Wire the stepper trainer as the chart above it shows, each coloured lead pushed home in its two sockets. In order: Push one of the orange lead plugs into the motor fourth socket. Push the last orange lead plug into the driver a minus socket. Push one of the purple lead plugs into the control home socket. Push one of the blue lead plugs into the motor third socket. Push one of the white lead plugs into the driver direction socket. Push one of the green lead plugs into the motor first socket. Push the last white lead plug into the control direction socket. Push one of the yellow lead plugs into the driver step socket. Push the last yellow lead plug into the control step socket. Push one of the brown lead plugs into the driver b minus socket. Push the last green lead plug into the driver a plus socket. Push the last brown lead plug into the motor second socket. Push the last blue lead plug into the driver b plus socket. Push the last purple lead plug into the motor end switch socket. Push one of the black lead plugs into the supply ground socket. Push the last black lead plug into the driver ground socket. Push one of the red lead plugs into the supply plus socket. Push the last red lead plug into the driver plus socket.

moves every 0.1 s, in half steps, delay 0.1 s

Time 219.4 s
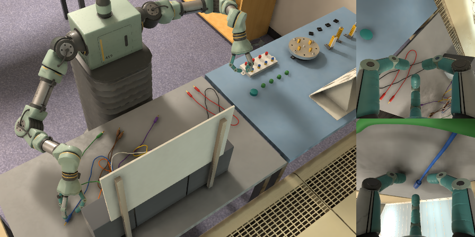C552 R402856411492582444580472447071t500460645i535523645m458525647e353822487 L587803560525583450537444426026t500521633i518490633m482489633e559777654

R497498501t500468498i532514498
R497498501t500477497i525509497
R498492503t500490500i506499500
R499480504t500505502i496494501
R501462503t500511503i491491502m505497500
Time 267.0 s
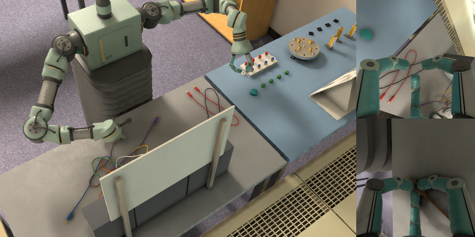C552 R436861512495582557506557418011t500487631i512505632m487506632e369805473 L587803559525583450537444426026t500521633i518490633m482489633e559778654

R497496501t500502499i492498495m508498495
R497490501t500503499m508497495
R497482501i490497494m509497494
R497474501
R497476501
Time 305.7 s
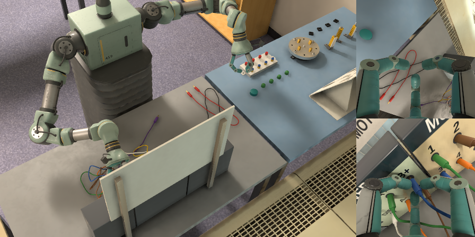C552 R460832426536542416446582518015t500485633i514508632m486507633e370821480 L587803559525583450537444426026t500521633i518490633m482489633e559778654

Rt500504500i496498500m505498500
Rt500501499i497499499m503499499
Rt500506495i491494493m509495493
Rt500511492i485491488m515492488
Rt500509494i488493491m512493491
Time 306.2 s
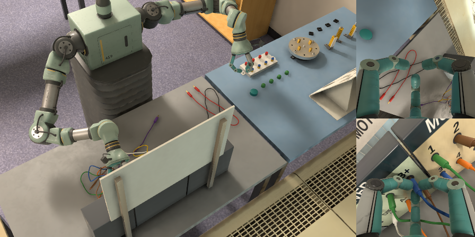C552 R460832426536541416446582518010t500487632i512506632m489506632e370821480 L587803560525583450537444426026t500521633i518490633m482489633e559778654

Rt500510494i487493490m513493490
Rt500511494i485492489m514493489
Rt500512493i484491488m516492488
hold
Rt500511493
Rm515493488
hold
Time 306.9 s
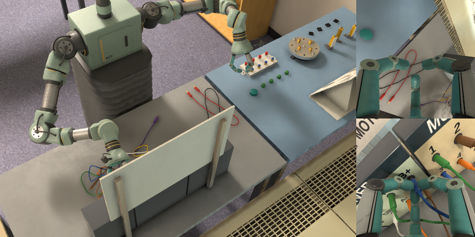C552 R460831426536541416446583517009t500488631i512506633m489505632e370821480 L587803560525583450537444426026t500521633i518490633m482489633e559778654

Rt500510494i485492489m514493489
R497502498
R499502494
R500502493
R501502491
R502502489
R504502488
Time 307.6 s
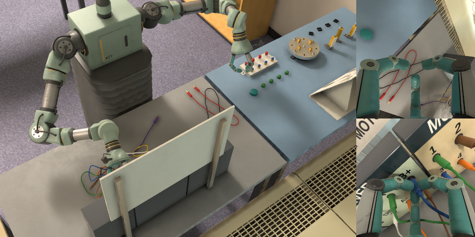C552 R460831426536541416446583517009t500488631i512506633m489505632e370821480 L587803560525583450537444426026t500521633i518490633m482489633e559778654

R505502486
R506502485
hold
hold
Rt500510494i484491488m515492488
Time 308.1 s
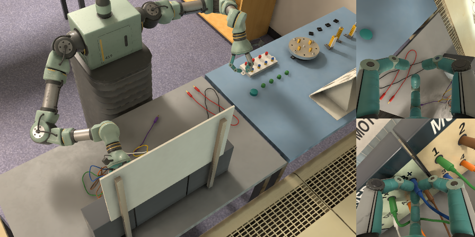C552 R462831424536541416446582517009t500488631i512506632m489505632e371820480 L587803560525583450537444426026t500521633i518490633m482489633e559778654

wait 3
R498500496t500509495i486492489m514493490
R497498501t500503498i493496494m506497495
R496498502t500496501i501501499m498502499
R495498504t500494502i504503501m495504501
R494494505t500493502i504503501m495505501
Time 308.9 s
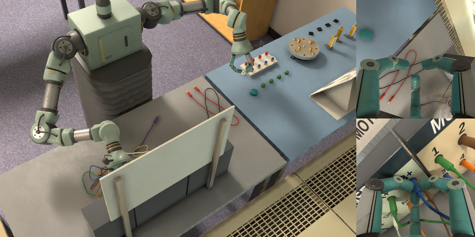C552 R461832424536541416446582518012t500486631i513507632m488506631e371820480 L587803559525583450537444426026t500521633i518490633m482489633e559778654

R489490512i505503501m495505501
R477480530501500498500t500496500i504502500m494505500
R464472548502500497500m495504500
R460470555512504486500m497501500
R462474552521508476500m500499500
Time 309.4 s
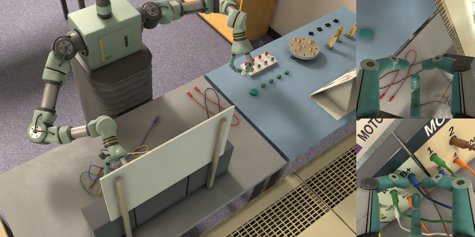C552 R457828430536542417447583519028t500479632i518510633m480513632e368820480 L587803559525583450537444426026t500521633i518490633m482489633e559777654

R469472544527510468500m502498500
R475470543530512467500
R482462541530512467500
R486458539532514468500
R492452536530514470500
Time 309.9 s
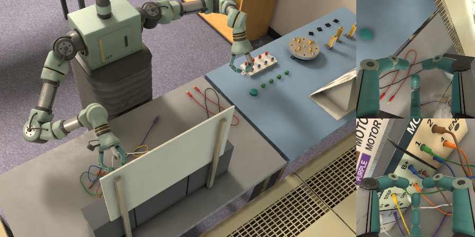C552 R451821441541551424473586543027t500478632i519511633m481511632e364821482 L587803559525583450537444426026t500521633i518490633m482489633e559778654

R495450535530514470500e528498490
R497450532530516470500e531492487
R497450532532516471500
R498446530532518471500
R498446530534518472500
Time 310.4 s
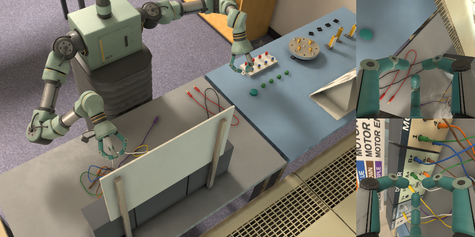C552 R451811449545558432498576565027t500478632i519511633m482511632e369817478 L587803559525583450537444426026t500521633i518490633m482489633e559778654

R498448530534518472500
R498448530533518474500
R498448530534520475500
R500448532536520476500
R498446530536522476500
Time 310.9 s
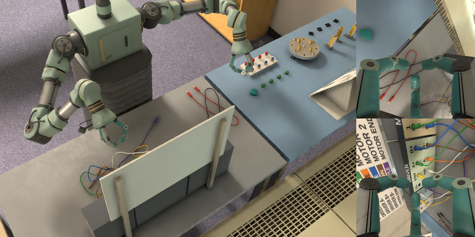C552 R452800456548565442523555580027t500478632i519511633m482511632e371803472 L587803559525583450537444426026t500521633i518490633m482489633e559778654

R500448532535522478500
R498448530535522478500
R500448532536522479500
R500446532536522479500e505436489
R500446532535524481500e507438490
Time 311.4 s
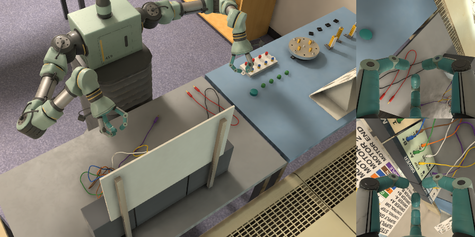C552 R452790462550571451542530586027t500478632i519511633m482511632e370789468 L587803559525583450537444426026t500521633i518490633m482489633e559778654

R501450534534524482500
R501454537536524483500
R504456539536524483500
R507460543536526486500
R510468548536526486500
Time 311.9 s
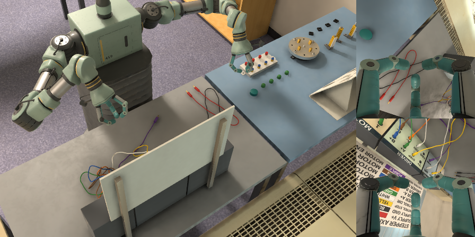C552 R453780470552576461560500580027t500478632i519511633m482511632e371774467 L587803559525583450537444426026t500521633i518490633m482489633e559778654

R514476551536526486500
R517484553535526488500
R519490554536526491500
R519496554536528491500
R520500552536528491500e530482499
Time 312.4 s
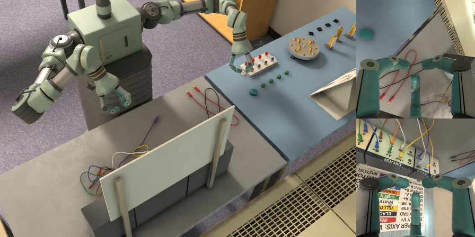C552 R458776483552581473575471559027t500478632i519511633m482511632e375761467 L587803559525583450537444426026t500521633i518490633m482489633e559778654

R520504552535528492500
R520506552536528493500
R520506552535530495500
R520506552535530495500
R520506552535530495500
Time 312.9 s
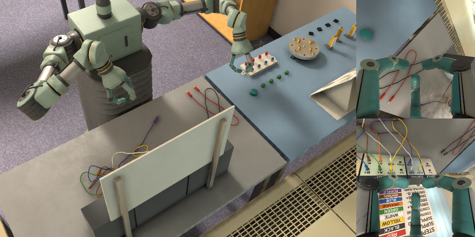C552 R463777494551584483584456533027t500478632i519511633m482511632e380757467 L587803559525583450537444426026t500521633i518490633m482489633e559778654

R520506552535530495500
R520508552536530498500
R520510552534530499500
R521512551535530502500e539498500
R520518548535530502500
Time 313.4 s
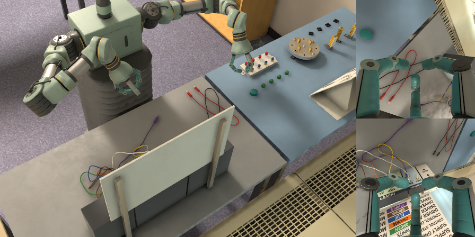C552 R468780506550587494587450500027t500478632i519511633m482511632e387753468 L587803560525583450537444426026t500521633i518490633m482489633e559778654

R521524544535532502500
R520530541532532503500
R518534537533532506500
R519538532533532506500
R518544527533532506500
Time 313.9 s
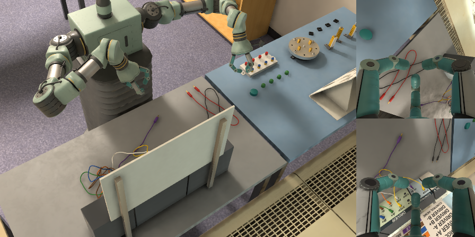C552 R473786516546588505584458466027t500478632i519511633m482511632e395754468 L587803560525583450537444426026t500521633i518490633m482489633e559778654

R517548521532532507500
R515550517532532507500
R513550514532532510500e518552495
R512552511532532510500e517554497
R512550511529530510500
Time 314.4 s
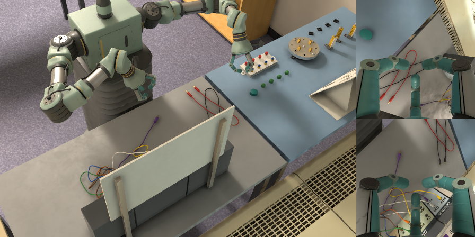C552 R477798520543589516574475438027t500478632i519511633m482511632e399761467 L587803559525583450537444426026t500521633i518490633m482489633e559778654

R507534507520522506500
hold
hold
hold
R502516504509510504500
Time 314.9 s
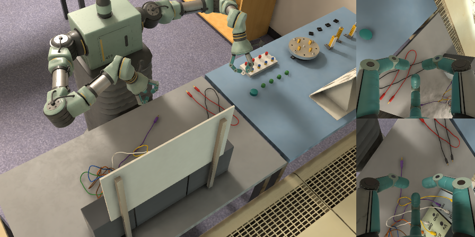C552 R479804521542588521567486427027t500478632i519511633m482511632e401767467 L587803559525583450537444426026t500521633i518490633m482489633e559777654

R510536507519522511500
R513550509527530514500
R513552509529532515500
R512552511527532517500
R512552511527534517500
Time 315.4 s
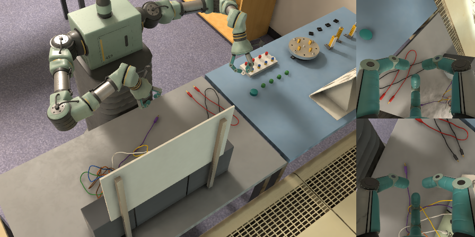C552 R481813523538588528553504415027t500478632i519511633m482511632e402773467 L587803559525583450537444426026t500521633i518490633m482489633e559777654

R514552512526534518500
R514552512526532518500e515546506
R514552512525532520500e517546507
R513552509525532520500
R513550509524532521500
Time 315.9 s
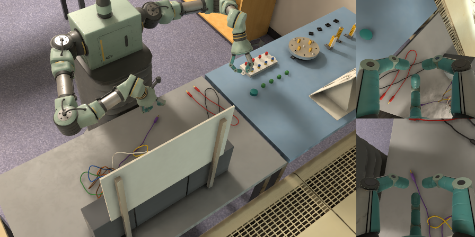C552 R485826526533587537524531408027t500478632i519511633m482511632e406783468 L587803560525583450537444426026t500521633i518490633m482489633e559777654

R510552510526532523500
R510552510524532521500
R510552510523532523500
R510552507522532525500
R507552507522532525500
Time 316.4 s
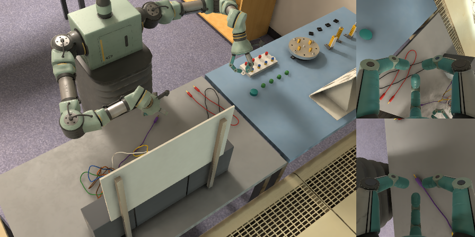C552 R488837528528585545498548412027t500478632i519511633m482511632e408789470 L587803559525583450537444426026t500521633i518490633m482489633e559777654

R507554505522532525500
R502554504520530524500
R499552502515522520500
R497548501509514511500
R497534501504506505500e503530509
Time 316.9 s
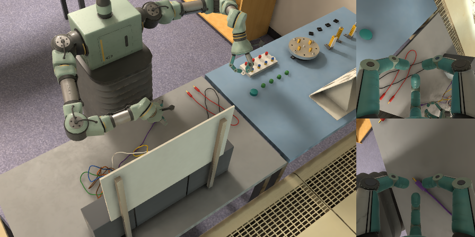C552 R489849529523582552470557424027t500478632i519511633m482511632e410796472 L587803559525583450537444426026t500521633i518490633m482489633e559777654

hold
hold
hold
R489506509
R481516516
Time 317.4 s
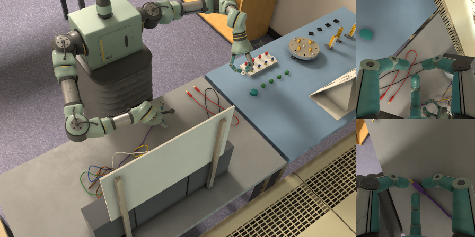C552 R489853529523582553468558425027t500478632i519511633m482511632e410800473 L587803560525583450537444426026t500521633i518490633m482489633e559777654

R478528519500498500500
R481532516
R488532511
R492526504
hold
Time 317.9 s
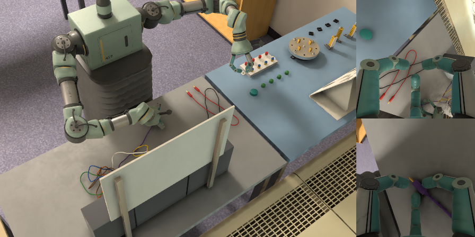C552 R486859532522582553468558425027t500478632i519511633m482511632e408804474 L587803560525583450537444426026t500521633i518490633m482489633e559777654

R497506501
hold
Rt500505500i496498500m504498500
hold
Rt500504500i495498500m504498500
Rt500504500i495498500m504499500
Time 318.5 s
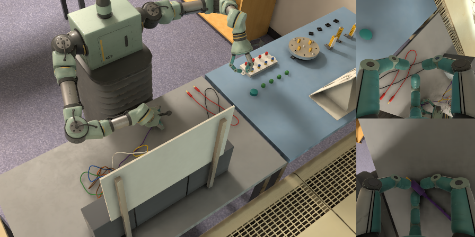C552 R486861532522582553468557424018t500483632i515508632m485508632e408805474 L587803559525583450537444426026t500521633i518490633m482489633e559777654

Ri496498500m504499500
R496498502t500504500i495498500m504499500
Rt500504500i500501500m500501500
Rt500501499i497499498m502500498
Rt500501498i495498496m505498497
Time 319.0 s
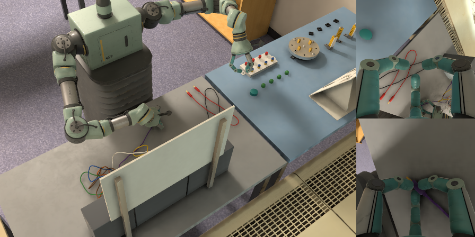C552 R486860532523582553469558424012t500487632i512507633m487507632e408805474 L587803560525583450537444426026t500521633i518490633m482489633e559777654

hold
Rt500502499i493497496m506497497
Rm507497496
Rt500502500i492497496m508497496
Rt500502500i491497495m509497495
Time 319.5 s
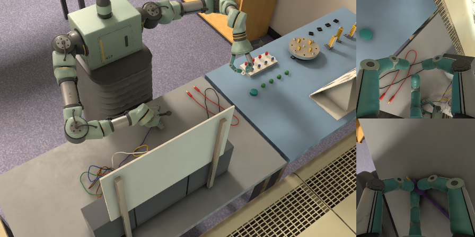C552 R486861532522582553468558425010t500488631i512505632m487506632e408806474 L587803559525583450537444426026t500521633i518490633m482489633e559777654

R497496501t500503499i490497494m510497494
R497490501i489497493m510497493
R497482501i488497492m511497493
R499474502
R497474501
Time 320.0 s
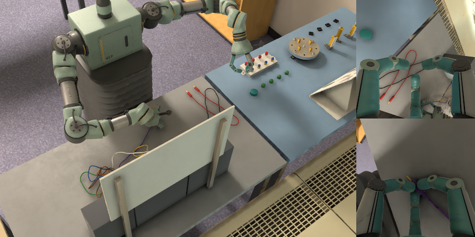C552 R486858532522582553468558425008t500490630i512505633m487505632e408804473 L587803560525583450537444426026t500521633i518490633m482489633e559777654

Rt500500501m511497492
hold
Rm512497492
Ri488498492m511498493
hold
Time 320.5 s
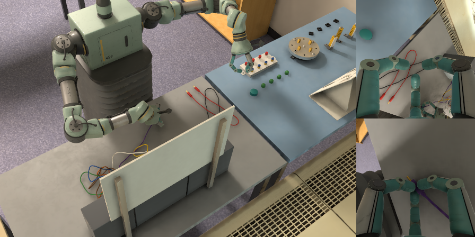C552 R486857532522582553468558425008t500490630i512505633m487505632e408803473 L587803560525583450537444426026t500521633i518490633m482489633e559777654

R497486501498498499500t500501500i485497489m514496490
R497466501496494495500
R495450497494488488500i484497489m515496490
R491444489488480479500m514497490
R486446481484474474500
R484448474480472472500t500501501m515497490e474482489
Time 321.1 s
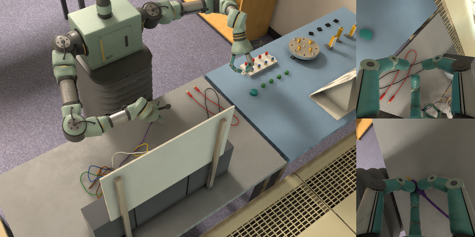C552 R485850531524582551477556421008t500490630i512505633m487506632e407798471 L587803560525583450537444426026t500521633i518490633m482489633e559777654

R480452472478470472500
R480454469478470472500
R478456468478470472500t500500501m515497489
R479458466477470474500i484497488
R478460465475468476500
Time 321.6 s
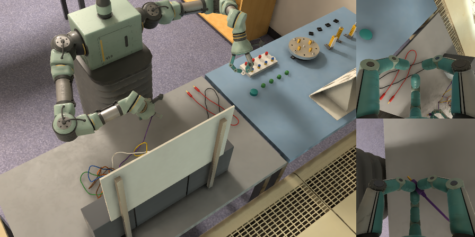C552 R482839525531584544508544410008t500491631i512505633m487506633e400794469 L587803559525583450537444426026t500521633i518490633m482489633e559778654

R476462464474468477500
R474466460474468477500i484498488
R472470459474468477500t500499501
R471476458473468479500
R469480457473470479500t500499502
